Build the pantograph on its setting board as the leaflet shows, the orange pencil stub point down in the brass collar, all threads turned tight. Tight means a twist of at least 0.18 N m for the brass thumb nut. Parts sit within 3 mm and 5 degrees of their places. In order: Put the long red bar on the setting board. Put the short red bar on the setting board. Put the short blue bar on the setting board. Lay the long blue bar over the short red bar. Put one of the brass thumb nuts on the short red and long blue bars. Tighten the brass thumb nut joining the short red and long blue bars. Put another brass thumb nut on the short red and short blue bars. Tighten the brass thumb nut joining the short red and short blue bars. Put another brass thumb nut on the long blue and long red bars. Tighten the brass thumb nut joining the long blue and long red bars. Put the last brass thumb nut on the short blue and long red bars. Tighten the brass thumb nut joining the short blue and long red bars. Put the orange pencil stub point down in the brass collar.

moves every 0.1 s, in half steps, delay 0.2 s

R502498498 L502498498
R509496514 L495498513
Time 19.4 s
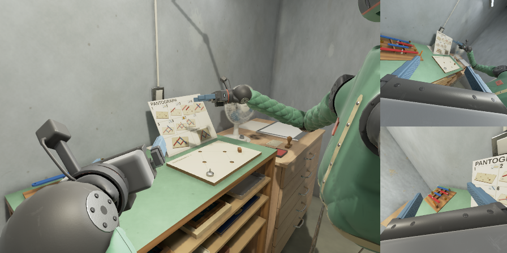C516 R503542509401507485487523596110e666583563 L469540347500507600593464502110e543629253

R520496537500502500500 L486498536
R533498563500508500500e555482492 L476498560
R542500577500514500500e560506479 L470498577
R545500588500518500500e562516473 L463498588
R549496599500520500500e562518469 L459498597
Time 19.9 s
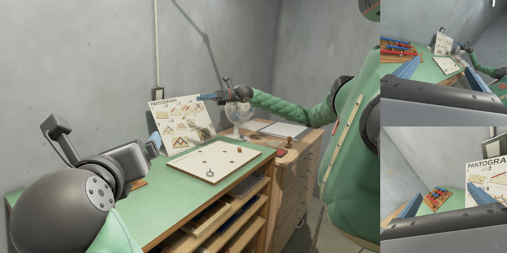C516 R507542518401507488490523597110e673578563 L465540356501507600593464502110e539628255

R552496606500524500500e557524466 L454500602498498500460
R553496607500524500500e552532463 L453500604494492501460
R553496609502524500500e545532463 L449502605484482500460e416462536
R552498604500524500500e537530465 L449506597467464499460e409436512
R550496602500524500500e530526470 L447508588455450498468e397416509
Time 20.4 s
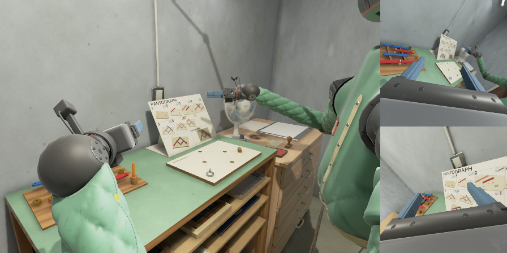C516 R520542544401508507508523597110e690583554 L454541382498510599593464506078e521624264

R550496596500522500500 L449510579452442495500e393428545
R547496591500522502500 L451508571454442494500e390442584
R544498586502520500500 L454506565457442490500e392442604
R544496586502520500500 L457504562458444486500
R544494584500518500500 L459504562457442482500
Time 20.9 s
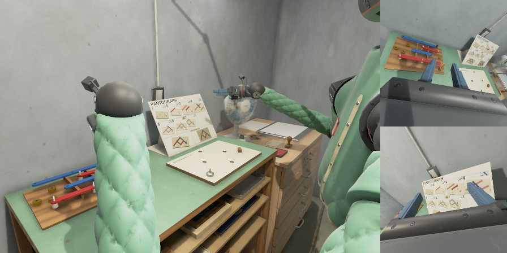C516 R532542570404507526527524593110e699590546 L441544405460546579579473555038e496608275

R543498580500516500500 L459506564458440478500
R541496573500514500500e508504494 L462506565460438477500
R530496550e503504497 L471508555466448480500
R517494524e500500502 L478512540475458482500
R508492508e499494506 L483514529481466485500e464430551
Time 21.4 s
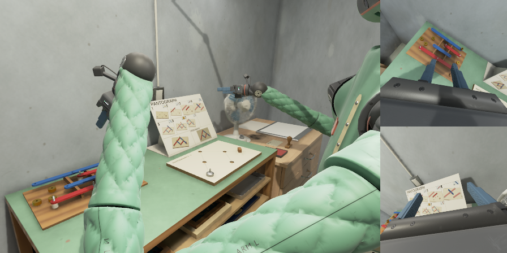C516 R542542591408507539540523589110e703592541 L430547422442575531536490593038e472590307

R507492504e499494506 L485514527483468484500e451382515
R505494503e499492506 L482514525483466484500e449350499
R506496501e497494505 L482532527484462480500e458350513
Re495496505 L481544528483456478500e466358531
L481552528483452476500e476376552
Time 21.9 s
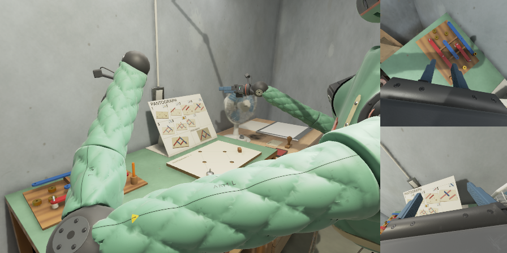C516 R544542594408507539540523589110e704592541 L425552431449586499506504600038e461566319

L480568524486442478500e485406564
L479590518491432484500e493440568
L479606512505428495500e497468551
L480610508518430510500e499482520
L482610500525446516500e499478496
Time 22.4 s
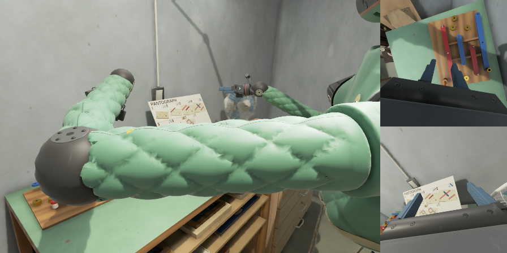C516 R544542595408507539540523589110e704592541 L420570438473591468458519589038e455538330

L484604496524466514500e500490492
L489582493517484508500e499512494
Re494496509 L495554495
R500500500500502500500 L497532493
L498508498
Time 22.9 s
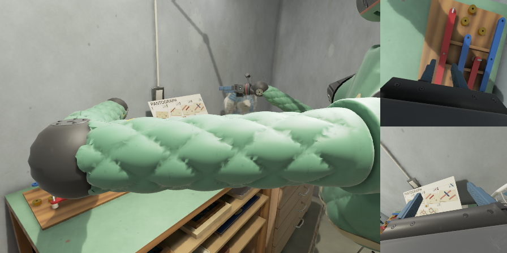C516 R545542594408507539540523589110e705592540 L415596438475593474429500571038e455534329

L501506496
hold
L501496496
hold
hold
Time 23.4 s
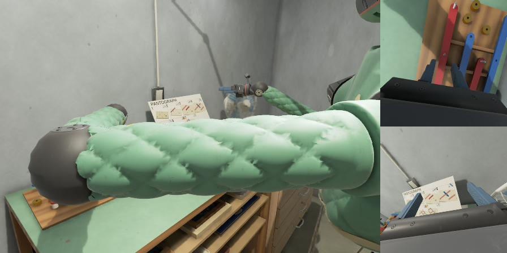C516 R544542594409507540541523588110e704593540 L415599438475593475429500571038e455536328

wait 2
R503496497
R503494495 L503496497
L503494497
R503494495
L501496496
hold
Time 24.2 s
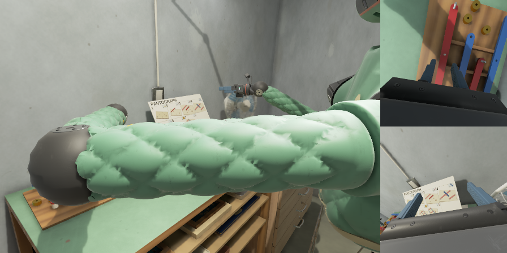C516 R544541594409507540541523588110e704593540 L415599438475593475430500571038e455536327

hold
L499506496
L495522493
L492536490
L491540488
